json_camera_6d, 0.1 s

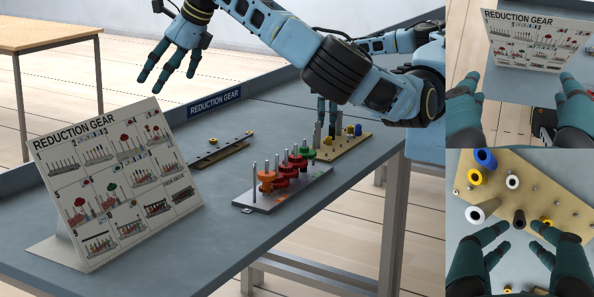R 328 -86 2213, 1 94 33, -8 33 -94, 29, tips 18 -22 131, 19 23 131, -19 23 131, -19 -23 131. L -110 -147 1399, -42 76 50, 45 -30 84, 112, tips 19 66 131, 19 -66 131, -19 -66 131, -19 66 131. Base. Camera 733, 0 -94 -34
{"right": {"position": [0.328, -0.086, 2.213], "rotation": [0.997, 0.015, -0.075, -0.076, 0.330, -0.941], "gripper": 0.029, "thumb": [0.018, -0.022, 0.131], "index": [0.019, 0.023, 0.131], "middle": [-0.019, 0.023, 0.131], "ring": [-0.019, -0.023, 0.131]}, "left": {"position": [-0.110, -0.147, 1.399], "rotation": [-0.791, -0.573, 0.215, 0.448, -0.303, 0.841], "gripper": 0.112, "thumb": [0.019, 0.066, 0.131], "index": [0.019, -0.066, 0.131], "middle": [-0.019, -0.066, 0.131], "ring": [-0.019, 0.066, 0.131]}, "base": [0.000, 0.000, 0.000]}

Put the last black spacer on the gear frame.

{"right": {"position": [0.328, -0.072, 2.218], "rotation": [0.997, 0.018, -0.074, -0.076, 0.332, -0.940], "gripper": 0.029, "thumb": [0.019, -0.023, 0.131], "index": [0.019, 0.022, 0.131], "middle": [-0.019, 0.023, 0.131], "ring": [-0.019, -0.022, 0.131]}, "left": {"position": [-0.110, -0.147, 1.399], "rotation": [-0.791, -0.573, 0.214, 0.448, -0.304, 0.841], "gripper": 0.112, "thumb": [0.019, 0.066, 0.131], "index": [0.019, -0.066, 0.131], "middle": [-0.019, -0.066, 0.131], "ring": [-0.019, 0.066, 0.131]}, "base": [0.000, 0.000, 0.000]}
